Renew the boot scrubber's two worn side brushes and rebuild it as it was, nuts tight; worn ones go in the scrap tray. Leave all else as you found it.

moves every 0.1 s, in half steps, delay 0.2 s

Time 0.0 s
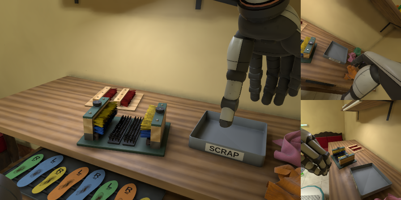C522 R550547361499600500567501574137t521485675i530648677m506649678r482650673l460647646e436477295

hold
B503501505
B510503518
B519506535
B527508550
B532510560
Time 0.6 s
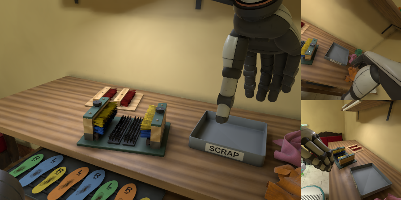C522 R547547370499600500563500578137t521484675i530648677m506649678r482650673l460647646e437477299

R501500502 B535511564
B534511563
B529509555
B523507543
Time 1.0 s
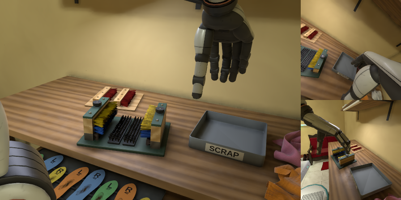C522 R537547404499600499547501588137t521484675i530648677m506649678r482650673l460647646e441477312

B514505527
B505502511
hold
hold
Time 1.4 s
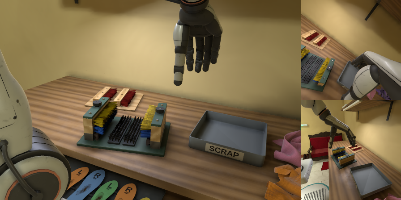C522 R528547419500600499538501592137t521484675i530648677m506649678r482650673l460647646e442477319

hold
hold
hold
hold
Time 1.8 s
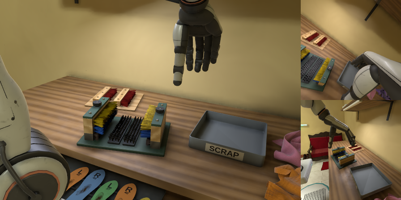C522 R529547418500600499539501592137t521484675i530648677m506649678r482650673l460647646e442477319

hold
Ri501500500m501500500r500485502l500497502
Ri503500500m502500500r500441491l502469509
Ri503500500m503500500r502416458l509424494
Rr504430424l510414454
Rr502468434l506446432
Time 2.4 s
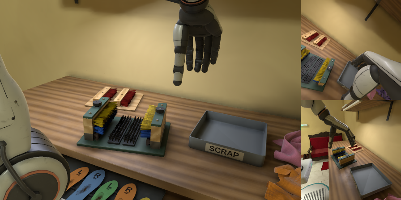C522 R529547418500600499539501592137t521485675i532648677m507649678r482608670l461626654e442477319

Ri501500500
Rr501500491l500501483
Ri500498501r501500497l501501494
R488502503500498500500t500506501i500491501m500494500
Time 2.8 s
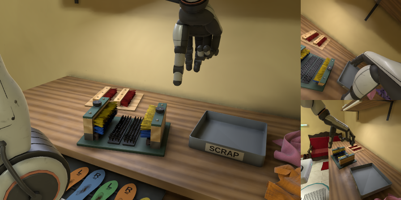C522 R529547418500600499539501592137t521484675i533648677m509649678r485557596l469555588e442477319

R472506510500492500500t500511502i500486501m500488500
R450510520502486499500t500512501i500488500m500488500
R429514528502482499500t500513500i500490499m500488500
R416518533500480500500t500510500i500489500m500488500
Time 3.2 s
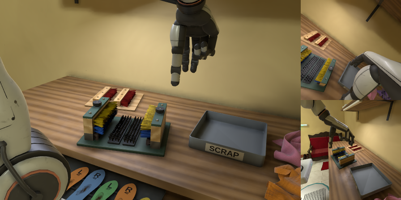C522 R524548420500600500535500594125t522493677i533636678m509640678r486557593l470555585e441478317

R412518534502478499500t500511500i500488500m500488500
R412520534502476501500t500512500i500487500m500488500
R411518533502476501500t500511500i500488500m500488500
R412518535502476501500t500510500i500488500m500488500
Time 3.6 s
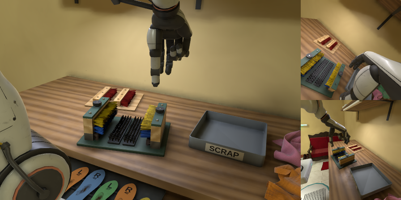C522 R508551426501600500522500598100t522505677i533624678m509627678r486557593l470555585e441479313

R410518535503478503500t500509500i500488500m500488500
R411520537503478503500t500510500i500488500m500488500
R410520535503476503500t500510500i500495500m500488500
R410520535503476503500t500510500i500495500m500495500
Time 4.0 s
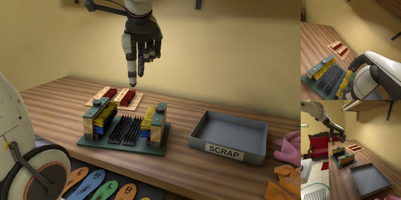C522 R489555434501600501504499600071t522518677i533608678m509612678r486557593l470555585e444479310

R412518535503478503500t500509500m500495500
R413518536503478503500t501512498i500491499m500493498r500501499l500501498
R416518533503478503500t500501500i500499500m500498500r500501500l501500500
R431514527503482503500t500506499i500497500m500497500
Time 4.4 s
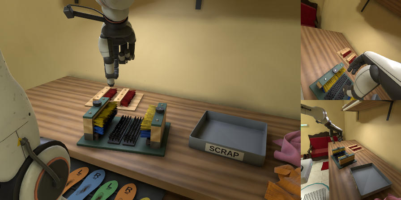C522 R467560443501600502484498599047t522532677i533599678m509601678r486557593l470555585e450478313

R450510520503486503500t499498501i500503501m500502501r500500501l500500501
R470506512503492503500i500502500
hold
hold
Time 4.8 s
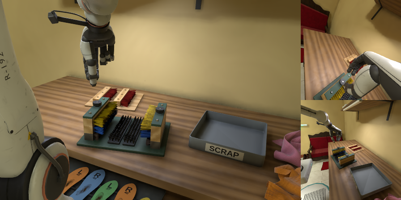C522 R453563449500600503472498596041t522536676i533597678m509598678r486557594l470555585e452477317

Rt500499500
hold
hold
hold
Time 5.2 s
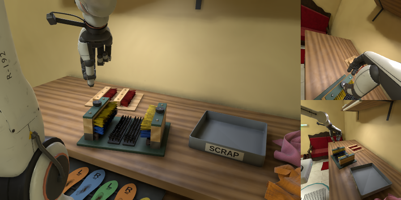C522 R452564449499600503472497596044t521534677i533599678m509599678r486557594l469556585e452477317

R501498498
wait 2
R502502499
R507514502
R512530505
R517550510500502500500
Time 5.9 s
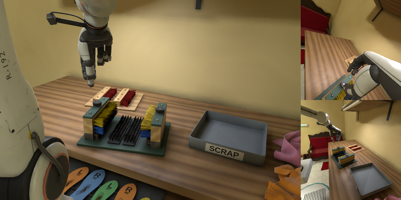C522 R452564449499600503472496596044t521534677i533599678m509599678r486557594l469556585e452477317

R520562511
R515558508
R509548504
R504536501
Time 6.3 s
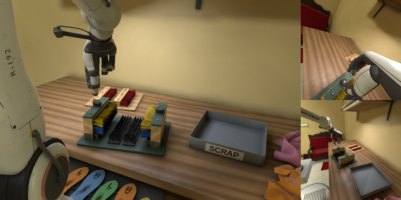C522 R456576451499600503472497596044t521534677i533599678m509599678r486557594l469556585e453476324

R502528499
R500524500
R499522498
R501512498
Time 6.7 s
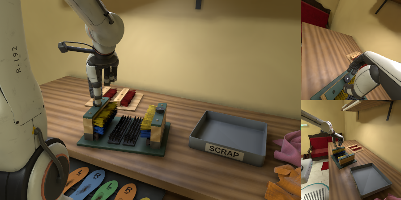C522 R457583452499600503472497596044t521534677i533599678m509599678r486557594l469556585e454476327

hold
hold
Rt500503500i500498500m500497500
Rt500505500i500495500m500495500
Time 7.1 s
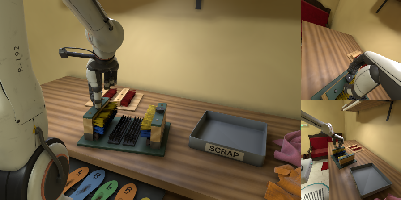C522 R457586452499600503473497596044t521534677i533599678m509599678r486557594l469556585e454476329

Rt500506500
Rt500505500i500495500m500495500
Rt500505500i500495500m500495500
Rt500505500i500495500m500495500
Rt500505500i500495500m500495500
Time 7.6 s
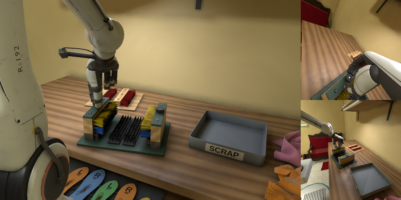C522 R457586452499600503473497596032t522539677i533593678m509593678r486557594l469556585e454476329

Rt500505500i501500500m501500500
Rt500502500i500501500
Rt501511497i499494499m500494498r500500498l501500498
Rt502521493i498488497m499488496r500500496l501500496
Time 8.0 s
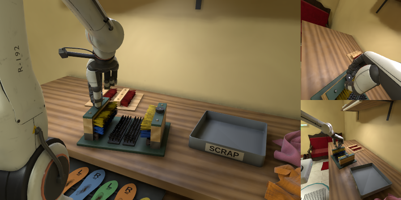C522 R457586452499600503473497596025t522544677i534591678m509590678r486557594l469556585e454476329

Rt503530489i498484495m499483493r500500496l501501496
R499500498500498500500r500500496l501501496
R499500498500482500500t502530489i497485495r500500496l501501496
R500498500500464500500i497485495m499485494r500500496
R500500500500448500500r500501496l500501497
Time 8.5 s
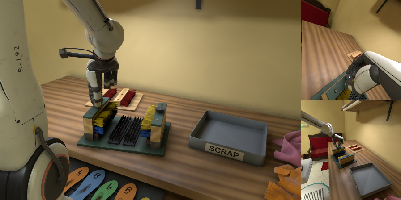C522 R457586452499600503470497595020t522547676i534588678m509588678r486557589l470557580e454476330

R500500500500438500500r499501496l500501497
R500500500500432500500
R500500500499430502500r499501496l500501497
R500500500499430502500
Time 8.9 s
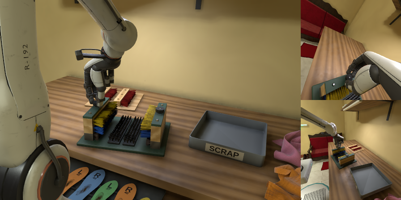C522 R457586452499600503434497575020t522546676i534588678m508587678r486558583l470558575e458477341

R500500500498432501500
R500500500498440501500r500502499l500501499
R500500500496452501500
R499500498496472501500
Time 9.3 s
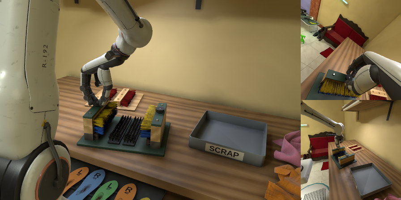C522 R457586452497600503406496533020t522546676i534587678m508587678r486558580l469559573e463481356

Rr500502499
hold
hold
Rt501517495i499492498m500492497
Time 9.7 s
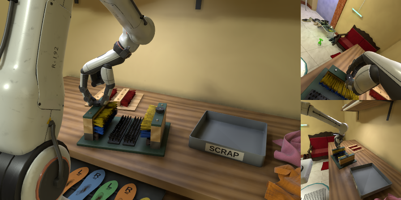C522 R457586452496600501401496516020t522546676i534587678m508587678r486561579l469560572e464483361

Rt500502500i500499500m500499500r500499500
Rt500499500i500501500m500501500
Rt500499500i500502500m500502500
Rt500499500i500502500m500502500
Rt500498500i500503500m500503500
Rt500492500i500508500m500508500r500498503l500499502
Rt500489499i500509500m501511500r500497509l501497507
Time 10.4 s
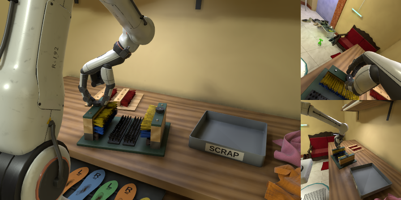C522 R457586452496600500401496516026t521543677i534590678m508590678r486560580l469560572e464483361

Rt500492500m501507500l500498505
Rt500497500r500499505l501498507
Ri499501500r500500503l501499506
Rr500500503l501498504
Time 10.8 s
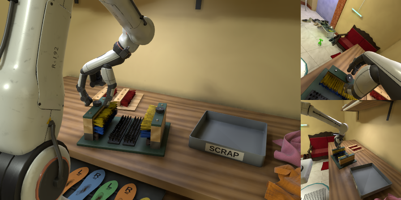C522 R457586452496600500401496516046t521533677i534599678m509600678r486557588l469557579e464483361

R497496505501500504500l500500502
R490490517503500510500r500500503l500500502
R480490526503500512500r500500503
R466494534
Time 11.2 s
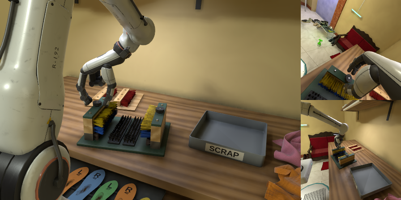C522 R456585454493600501402493516045t521533677i533599678m509600678r486557591l469556584e465483363

R455498525
R448498498t501503500
R455498471
R472496452
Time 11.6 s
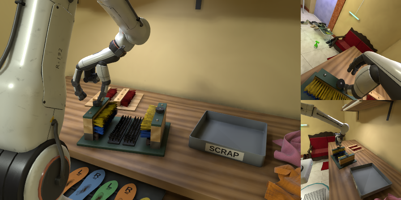C522 R447585459490600501402490516047t518532677i533599678m509599678r486557594l469556585e463484365

R499498442t506501500
R524500444t506498500
R542500466t505495500
R548500499t501494501
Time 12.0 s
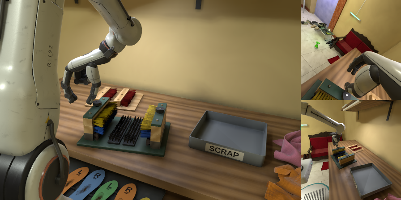C522 R445584449490599502402490516040t522539676i533599678m509600678r486557594l469556585e461481356

R540500524t499498500
R523500539t496498500
R504500545t493500500
R484500548t491504500
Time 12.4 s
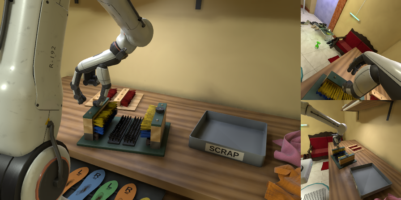C522 R453584452490599502402489516048t528530677i533599678m509599678r486557594l469556585e464483361

R466498534t493508499
R453498503t497509499
R455498471t501505499
R472496452t503501500
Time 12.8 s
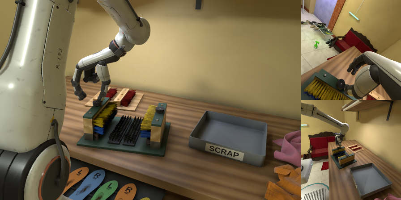C522 R447585459490600501402490516045t517534676i533599678m509599678r486557594l469556585e463484365

R497498445t505499501
R524500446t505497501
R542500466t505495501
R549500499t503492501
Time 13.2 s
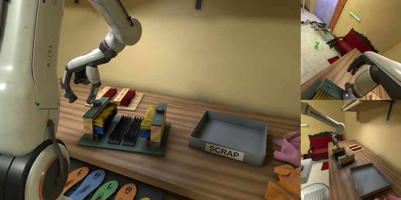C522 R445584449490599502402490516038t521540676i533599678m509599678r486557594l469556585e461481356

R540500526t500497500
R525500539t496497500
R504498545
R482498548t492503500
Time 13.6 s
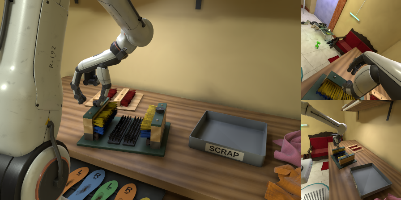C522 R453584452490599502402489516049t527530677i533599678m509599678r486557594l469556585e464483361

R464498535t493507499
R453498503t497509499
R457498470t500506499
R472496452t503503500
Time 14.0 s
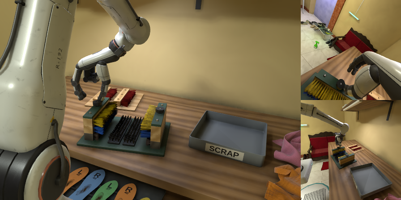C522 R447584459490600501402490516046t517533677i533599678m509599678r486557594l469556585e463484365

R497498445t505500500
R524500446t506497501
R542500466t505494501
R549500499t503492502
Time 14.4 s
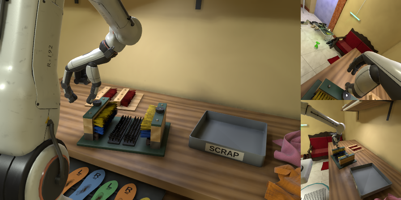C522 R445584449490599502402490516038t520541675i533599678m509599678r486557594l469556585e461481356

R540500526t500496501
R523500539
R504500545t493498500
R484500548t492503499
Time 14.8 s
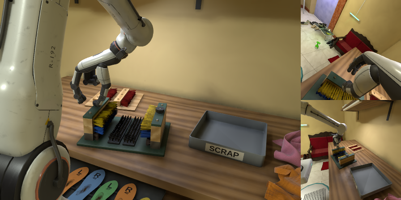C522 R453584452490599502402490516049t528530678i533599678m509599678r486557594l469556585e464482360

R466498534t493507499
R453498503t496509499
R455498471t499507499
R472498452t502505499
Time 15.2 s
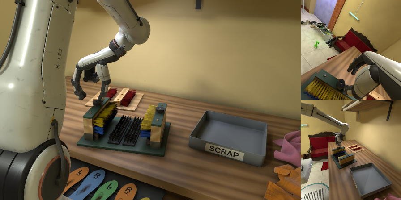C522 R447584459490600501402490516047t517532677i533599678m509599678r486557594l469556585e463484365

R497498445t505502500
R524500446t506498500
R542500466t504496501
R549500499t503493501
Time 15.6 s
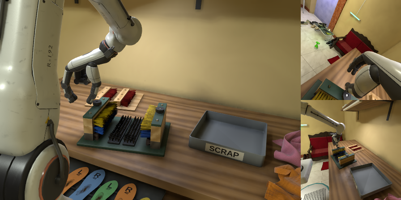C522 R444584450490600502402490516039t519540675i533599678m509599678r486557594l469556585e461481358

R540500526t500496501
R526500541t497495501
R504500546t492496501
R483500550t490501500
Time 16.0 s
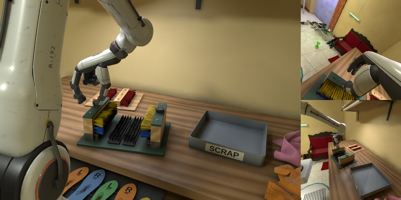C522 R453584452490599502402490516047t529531677i533599678m509599678r486557594l469556585e464482360

R476498540t492506499
R484498517t496508499
R496498501t500504499
Rt503502500
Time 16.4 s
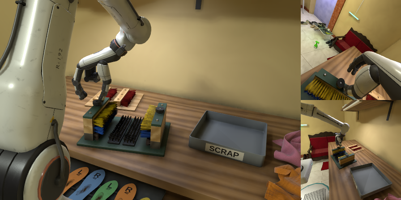C522 R450584460490600501402490516047t518531677i533599678m509599678r486557594l469556585e464485366

hold
hold
hold
R501498496t501499500
hold
